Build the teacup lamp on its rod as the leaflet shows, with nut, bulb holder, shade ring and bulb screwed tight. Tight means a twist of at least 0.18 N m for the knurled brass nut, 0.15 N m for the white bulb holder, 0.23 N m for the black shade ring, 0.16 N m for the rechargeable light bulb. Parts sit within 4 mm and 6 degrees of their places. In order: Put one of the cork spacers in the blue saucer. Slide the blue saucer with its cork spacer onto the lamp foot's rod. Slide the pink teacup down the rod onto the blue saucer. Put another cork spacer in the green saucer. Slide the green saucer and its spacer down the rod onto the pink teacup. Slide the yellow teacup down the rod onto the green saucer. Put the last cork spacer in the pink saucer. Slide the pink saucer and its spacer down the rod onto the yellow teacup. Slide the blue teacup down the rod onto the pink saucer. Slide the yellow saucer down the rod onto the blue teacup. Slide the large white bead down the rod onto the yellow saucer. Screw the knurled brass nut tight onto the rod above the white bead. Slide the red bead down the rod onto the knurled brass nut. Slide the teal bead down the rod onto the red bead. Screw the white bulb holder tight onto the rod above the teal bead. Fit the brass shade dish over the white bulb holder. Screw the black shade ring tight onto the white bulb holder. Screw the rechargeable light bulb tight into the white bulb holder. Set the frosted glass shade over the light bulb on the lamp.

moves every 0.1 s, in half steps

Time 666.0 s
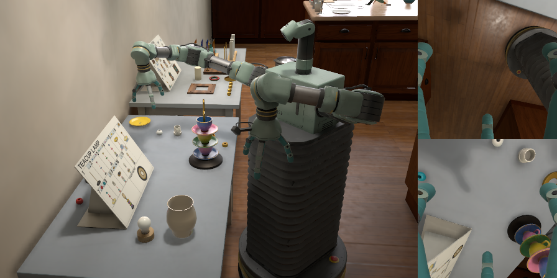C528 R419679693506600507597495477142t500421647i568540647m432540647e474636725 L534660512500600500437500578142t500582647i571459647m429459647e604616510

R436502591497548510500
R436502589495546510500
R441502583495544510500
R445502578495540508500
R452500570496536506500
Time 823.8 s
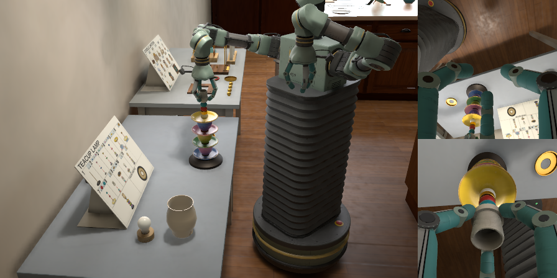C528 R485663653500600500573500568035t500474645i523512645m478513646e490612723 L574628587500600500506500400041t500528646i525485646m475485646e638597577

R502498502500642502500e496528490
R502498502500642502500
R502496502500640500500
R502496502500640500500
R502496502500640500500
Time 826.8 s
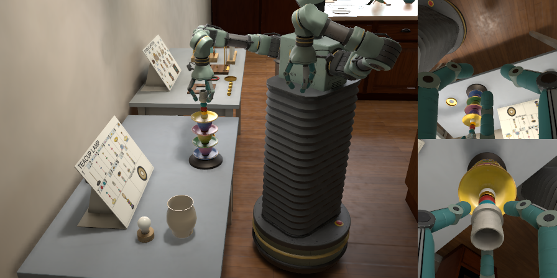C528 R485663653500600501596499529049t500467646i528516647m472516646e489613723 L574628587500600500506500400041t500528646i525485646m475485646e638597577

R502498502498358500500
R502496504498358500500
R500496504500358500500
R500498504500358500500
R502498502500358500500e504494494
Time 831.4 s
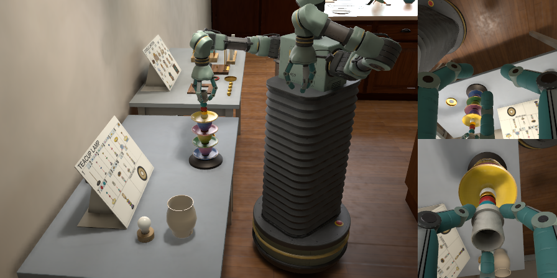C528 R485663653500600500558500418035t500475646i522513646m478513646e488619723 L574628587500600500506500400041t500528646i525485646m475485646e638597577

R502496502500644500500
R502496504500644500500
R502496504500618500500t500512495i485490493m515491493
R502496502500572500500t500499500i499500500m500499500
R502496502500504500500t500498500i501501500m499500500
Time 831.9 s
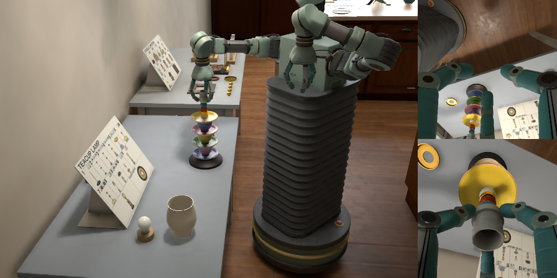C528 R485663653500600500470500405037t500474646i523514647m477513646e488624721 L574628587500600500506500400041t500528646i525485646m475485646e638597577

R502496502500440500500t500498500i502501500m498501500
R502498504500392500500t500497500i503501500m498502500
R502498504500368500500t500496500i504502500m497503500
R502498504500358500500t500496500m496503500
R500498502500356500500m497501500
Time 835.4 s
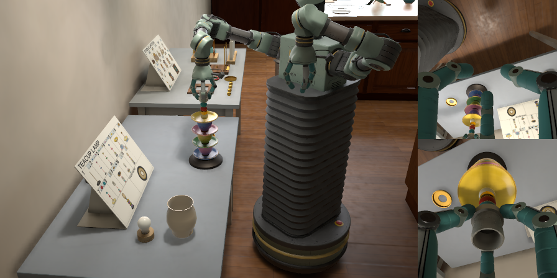C528 R485663653500600500414500450035t500475645i522513646m478513645e493602724 L574628587500600500506500400041t500528646i525485646m475485646e638597577

R502496504500594500500t500518492i476485486m524487487
R502496504500628500500
R502496502500640500500t500520491i473484484m526485485
R502496502498644500500
R502496502498646500500
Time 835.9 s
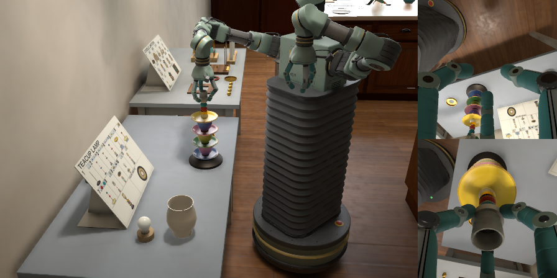C528 R485663653500600500408500539035t500475645i522513646m478513645e492605724 L574628587500600500506500400041t500528646i525485646m475485646e638597577

R502496504498646500500
R502496502500646500500
R502496502500646500500
R502496502500646500500
R502496504500646500500
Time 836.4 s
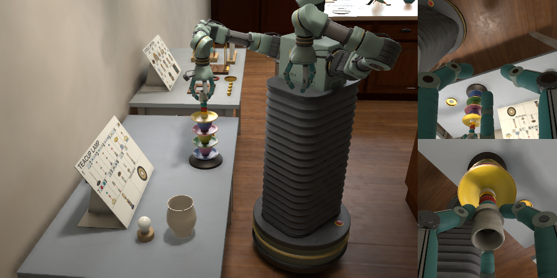C528 R485664653500600500491500600035t500475645i522513646m478513645e491607724 L574628587500600500506500400041t500528646i525485646m475485646e638597577

R502496504500646500500
R502496504500646500500
R502496504500646500500
R502496504500646500500
R502496504500646500500e496524492
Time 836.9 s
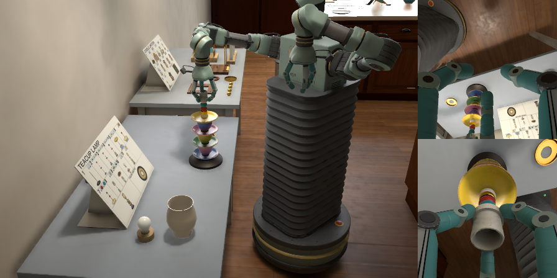C528 R485664653500600500584500555035t500474646i522513646m478513645e490611724 L574629587500600500506500400041t500528646i525485646m475485646e638597577

R502496504500646500500
R502496504500646500500
R502496504500646500500
R502496504500646500500
R502496504500646500500e496532488
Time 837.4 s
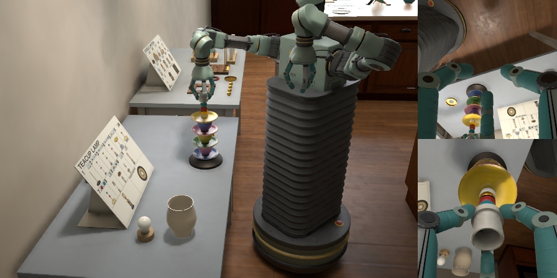C528 R485664653500600500588500452035t500474646i522513646m478513645e489616723 L574628587500600500506500400041t500528646i525485646m475485646e638597577

R502496504500646500500
R502496504500646500500
R502496504500646500500
R502496504500646500500
R502496502500638500500t500516493i479488489m520489490
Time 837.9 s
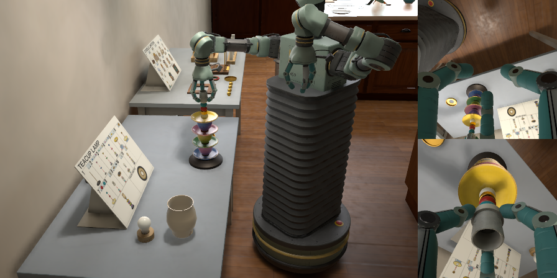C528 R485664653500600500500500400035t500474646i522513646m478513645e488622722 L574629587500600500506500400041t500528646i525485646m475485646e638597577

R502496502500596500500t500505498i492496497m507496497
R502496502500540500500t500499500i501500500m499500500
R502496502500468500500t500498500i502501500m498501500
R502498502500412500500t500497500i502501500m498501500
R502498504500376500500t500497500i502501500m498502500
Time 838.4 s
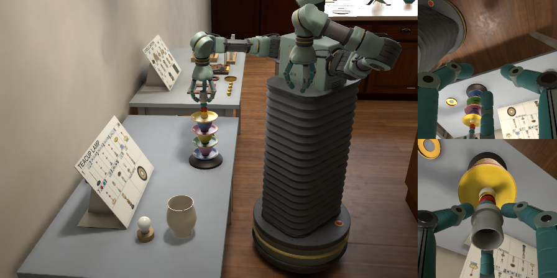C528 R485664653500600500491500400041t500471646i524515646m475514646e488622721 L574628587500600500506500400041t500528646i525485646m475485646e638597577

R502498504500362500500i502501500
R502498504500358500500i502501500
R500496502500356500500t500499500i502501500m498501500
R500498502500354500500t500498500i502501500
R500498502500354500500m498501501
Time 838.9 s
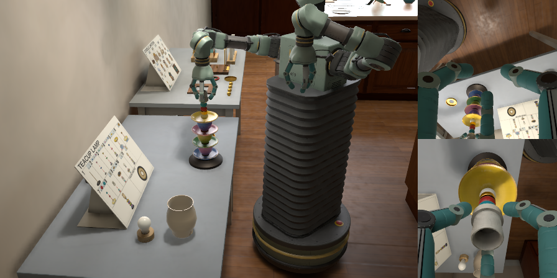C528 R485664653500600500587500451047t500468646i527516646m473516646e489616723 L574628587500600500506500400041t500528646i525485646m475485646e638597577

R502498502500356500500e504486498
R502496504500356500500t500499501
R502496504500356500500
R502496502500356500500
R502498502500356500500
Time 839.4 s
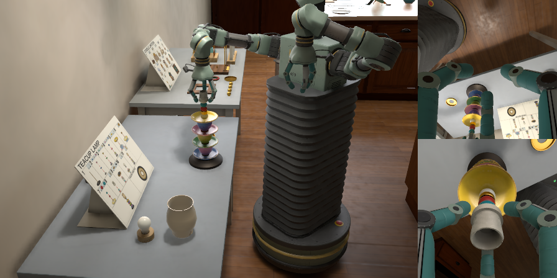C528 R485663653500600500585500553050t500467647i528517646m472517647e490612723 L574628587500600500506500400041t500528646i525485646m475485646e638597577

R502498502500356500500
R500498504500354500500
R500498504500354500500
R500496502500354500500
R502498502500356500500
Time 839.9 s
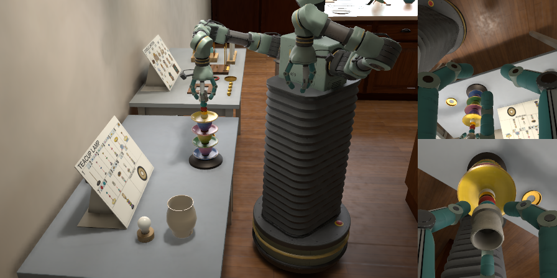C528 R485664653500600501494499600050t500467647i528517646m472517647e491607724 L574628587500600500506500400041t500528646i525485646m475485646e638597577

R502496502500356500500
R502498504500356500500
R502498504500356498500
R502498502500356498500
R502498502500356500500
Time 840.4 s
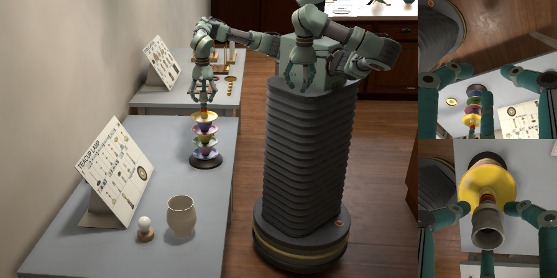C528 R485664653500600500415500553050t500467647i528517646m472517647e492604724 L574628587500600500506500400041t500528646i525485646m475485646e638597577

R500498502498354500500
R500496502500354500500
R500496504500362500500t500505500i498498501m504498500
R502498502500394500500t500511500i491494501m509494500
R502498504500430500500t500507498i493496498m508495497
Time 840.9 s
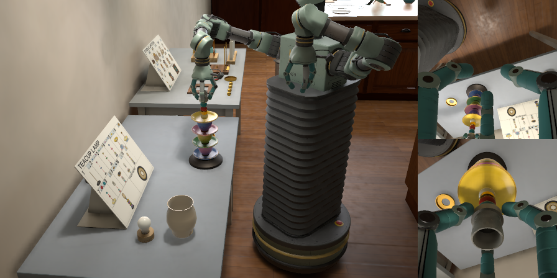C528 R485663653500600500413500451039t500473647i524514647m476514647e493602724 L574628587500600500506500400041t500528646i525485646m475485646e638597577

R502498502500466500500t500503500i498499500m502498500
R500498502500486500500t500507498i492495497m508496497
Rt500516494i481489492m519489492
Rt500523490i474484486m527485485
Ri474485485m527485485
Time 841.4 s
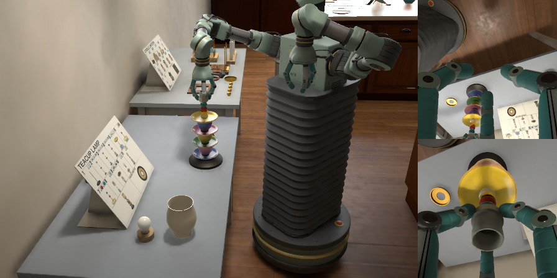C528 R485664653500600500418500443035t500475647i522512646m477513646e493602724 L574628587500600500506500400041t500528646i525485646m475485646e638597577

Rt500522490m527485485
Rt500523489i473486485
R502496504500508500500i473485484m528485484
R502496504500546500500i472485484e498512496
R502496504500590500500t500524488i472485483m529484483
R500496502500624500500i471485483m529483482
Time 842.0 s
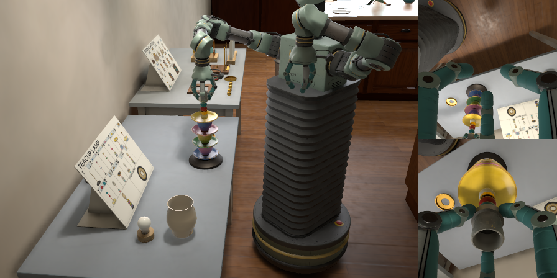C528 R485664653500600500407500462035t500475646i523512646m478513646e493603724 L574629587500600500506500400041t500528646i525485646m475485646e638597577

R500496502500636500500
R500496502500640500500
R500496504498642500500
R500496504498642500500
R500496504500642500500
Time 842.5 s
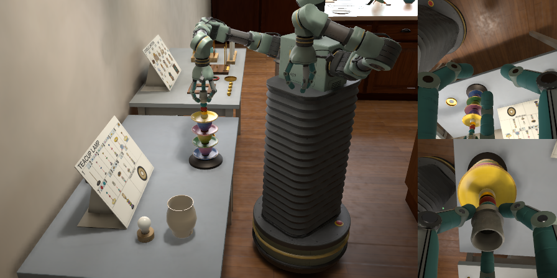C528 R485664653500600500420500560035t500475646i522512646m478513646e492605724 L574628587500600500506500400041t500528646i525485646m475485646e638597577

R502496504500642500500
R502496504500642500500
R502496504500640500500
R502496504500640500500e494524492
R502496504500632500500i470486483m528482483
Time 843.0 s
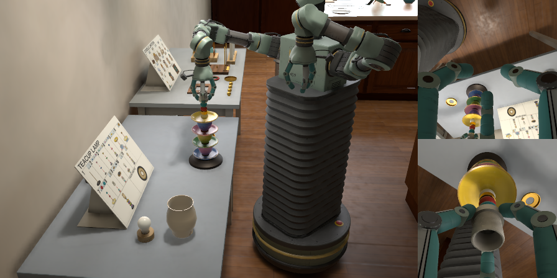C528 R485664653500600500511500599035t500475646i523512646m478513646e491608724 L574628587500600500506500400041t500528646i525485646m475485646e638597577

R502496504500624500500
R502496504500610500500
R502496504500598500500
R502496502500584500500
R502496502500574500500
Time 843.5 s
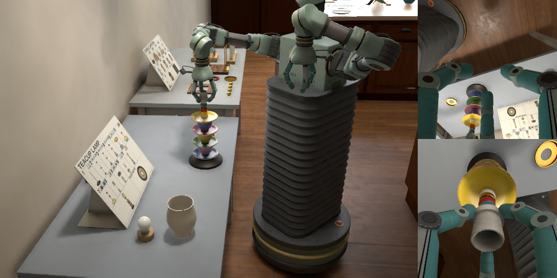C528 R485664653501600501579499561035t500475646i522512646m477512646e490611723 L574628587500600500506500400041t500528646i525485646m475485646e638597577

R502496502500562502500
R502496502500554502500
R502496502500548500500
R502494502500544500500
R502494502498542500500
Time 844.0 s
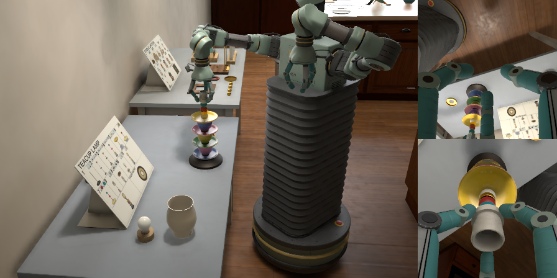C528 R485664653501600501597499524035t500475646i522513646m477513646e489613723 L574628587500600500506500400041t500528646i525485646m475485646e638597577

R502496502498540500500
R502496502500540502500
R502496502500540502500
R502494502500542500500
R502494502500542500500
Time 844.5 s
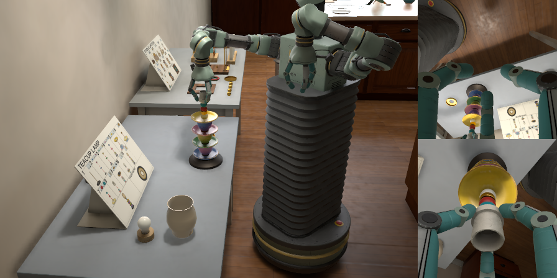C528 R485664653500600500600500494035t500475646i522512646m477513646e489614723 L574628587500600500506500400041t500528646i525485646m475485646e638597577

R502494502500542500500
R502494502500540502500
R502494502500540502500
R502494502500540500500
R502494502500542500500
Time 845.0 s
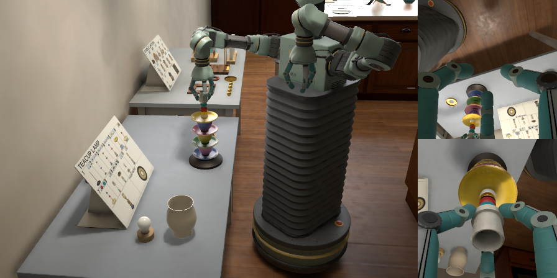C528 R485664653500600500593500464035t500475646i522512646m478513646e489615723 L574628587500600500506500400041t500528646i525485646m475485646e638597577

R502494502500542500500
R502496502500542500500
R502496502500542500500
R502494502500542500500
R502494502500542502500
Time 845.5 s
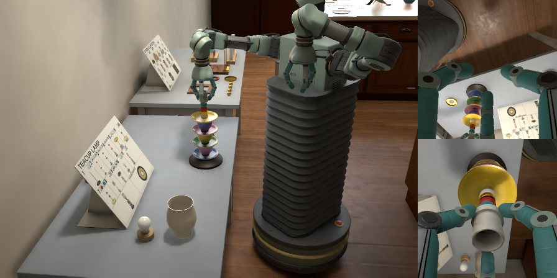C528 R485664653501600500578499438035t500475646i523512646m478513646e489617723 L574628587500600500506500400041t500528646i525485646m475485646e638597577

R502494502500540502500i470488483m528481482
R502494502500540500500
R502496502500532500500
R502496502500524500500
R502494502500518500500
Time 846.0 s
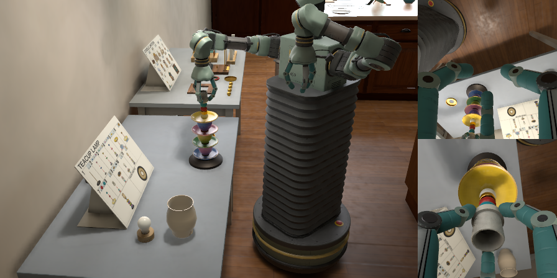C528 R485664653500600500560500420035t500475646i523511646m478514646e488618723 L574628587500600500506500400041t500528646i525485646m475485646e638597577

R502494502500516500500i468489483m527480483
R502494502500516500500
R502494502500514500500
R502494502500514500500
R502494502500516500500
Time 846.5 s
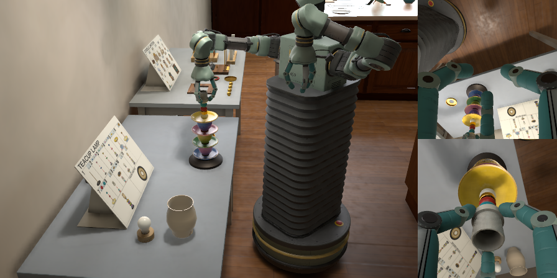C528 R485664653501600500552500414035t500475646i523512646m478514646e488618723 L574628587500600500506500400041t500528646i525485646m475485646e638597577

R502498502500498500500i468490482m526479482
hold
hold
hold
hold
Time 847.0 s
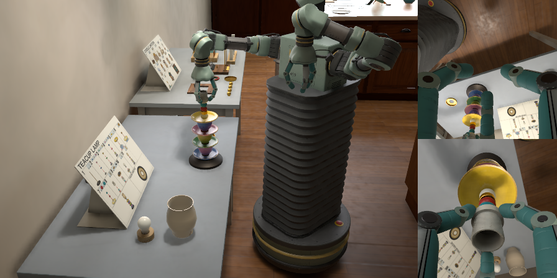C528 R485664653501600500553500415035t500475646i522512646m477513646e488618723 L574628587500600500506500400041t500528646i525485646m475485646e638597577

R502496502500506500500
R502496502500510500500
hold
hold
hold
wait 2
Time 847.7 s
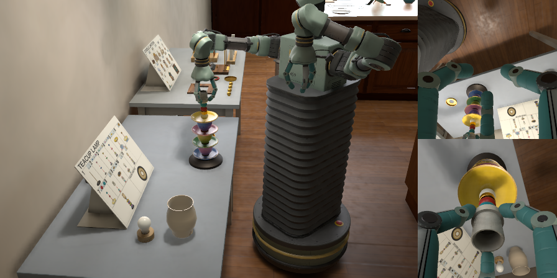C528 R485664653501600500550500413035t500475646i522512646m478513646e488619723 L574628587500600500506500400041t500528646i525485646m475485646e638597577

Rt500513495i483494493m514489493
Rt500499500i499500500m501500500
Rt500498500i501501500m499501500
Rt500497500i502502500m498501500
Rt500497500i502502500m497501500
Rt500495500i504504500m495502500
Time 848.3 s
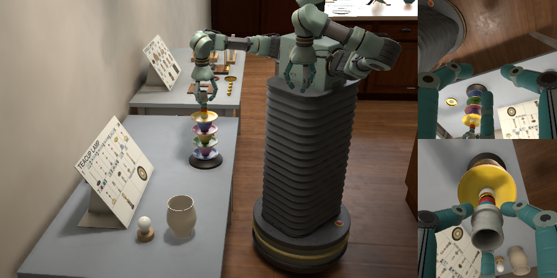C528 R485664653501600500549500413043t500471647i526514647m475515647e488619723 L574628587500600500506500400041t500528646i525485646m475485646e638597577

Ri504503500
Rt500497500
hold
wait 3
R500474502
R500450504
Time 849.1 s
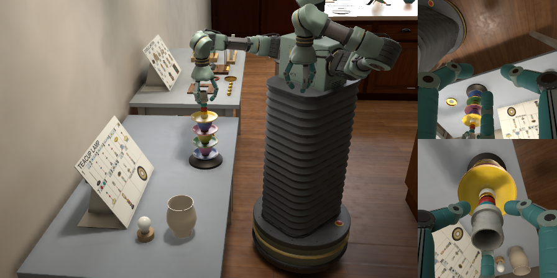C528 R485663653501600500549500413051t500467647i529516647m471517647e488618723 L574628587500600500506500400041t500528646i525485646m475485646e638597577

R500424504
R496422512t500496500i503502500m497502500
R479462537t500487500i510506500m489506500
R460514565t500480500i517510500m483510500
R451558588t500478500i520512500m480511500
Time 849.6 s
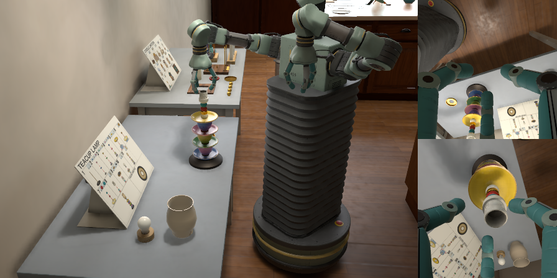C528 R482653658501600500549500413071t500455647i537521647m463522647e489611727 L574628587500600500506500400041t500528646i525485646m475485646e638597577

R451578598
R459586601
R471590599500500502500
R487596592t500499500
R499604584
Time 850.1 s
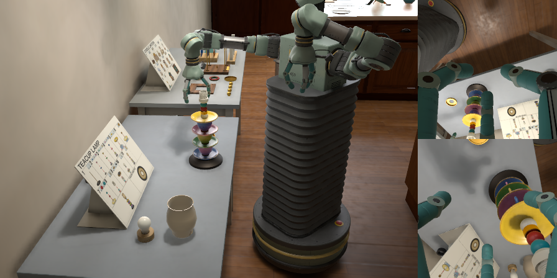C528 R473672678500600500549500413103t500441647i552530647m448530647e485624747 L574628587500600500506500400041t500528646i525485646m475485646e638597577

R506610578
R510614572
R516616570
R522616567
R528614567
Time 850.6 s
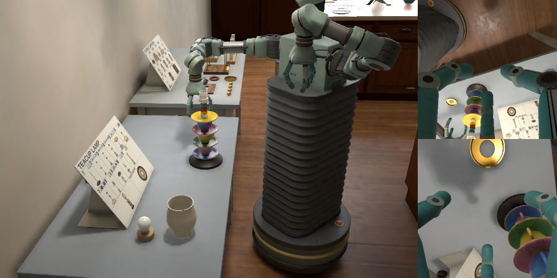C528 R476697694500600500549500413103t500440647i552530647m448530647e486639764 L574628587500600500506500400041t500528646i525485646m475485646e638597577

R534612565
R538606561
R538598557
R536586549
R531574541
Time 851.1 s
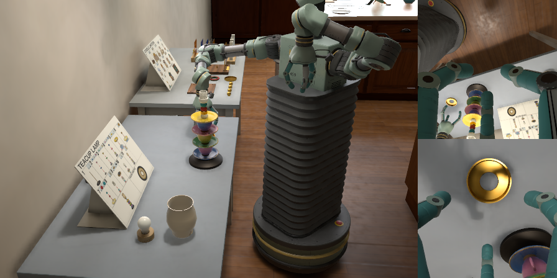C528 R483720707500600500549500413103t500440647i552530647m448530647e491650776 L574628587500600500506500400041t500528646i525485646m475485646e638597577

R525564529
R519554521
R512536512
R506518506
hold
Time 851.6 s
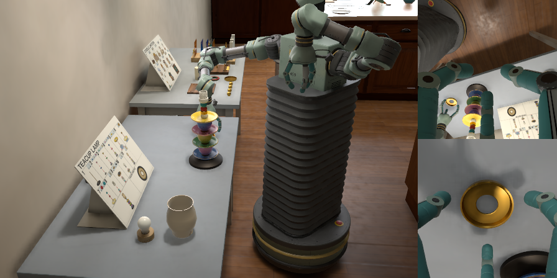C528 R486731711500600500549500413103t500440647i552530647m448530647e493655779 L574628587500600500506500400041t500528646i525485646m475485646e638597577

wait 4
R502496500
R502496498
hold
hold
hold
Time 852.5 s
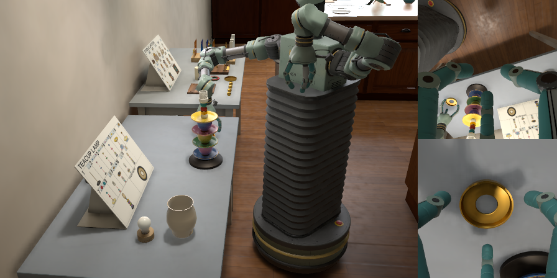C528 R486731711500600500549500413103t500440647i552530647m448530647e493655779 L574628587500600500506500400041t500528646i525485646m475485646e638597577

R502514502
R502530502
R502538502
R500534502
R500526502
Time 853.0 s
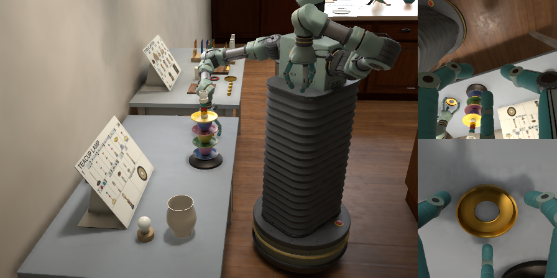C528 R486737711500600500549500413103t500440647i552530647m448530647e493658778 L574628587500600500506500400041t500528646i525485646m475485646e638597577

R502518502t500505500i497498500m503498500
R502510502t500513500i490494500m510494500
R502504500t500512500
Ri490494500m510494500
Rt500492500i496498500m504498500
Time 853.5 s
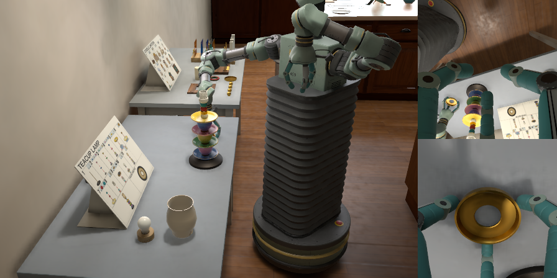C528 R486739711500600500549500413083t500451647i543525647m457525647e494659778 L574628587500600500506500400041t500528646i525485646m475485646e638597577

Rt500493500i498499500m502499500
Rt500498499i494497499m506497499
Rt500506499i489494498m511494498
Rt500508499i488494498m512494498
Rt500506500
hold
R502492500
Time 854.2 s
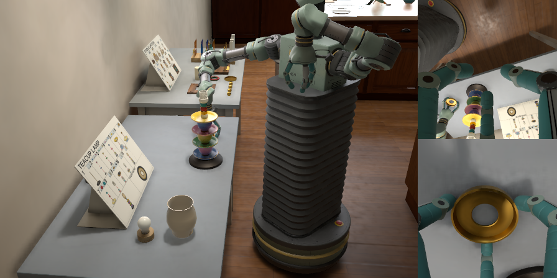C528 R486739711500600500549500413081t500447646i541523646m459523646e494659778 L574628587500600500506500400041t500528646i525485646m475485646e638597577

R502480502
R500466500
R500452498
R502436492
R503418482
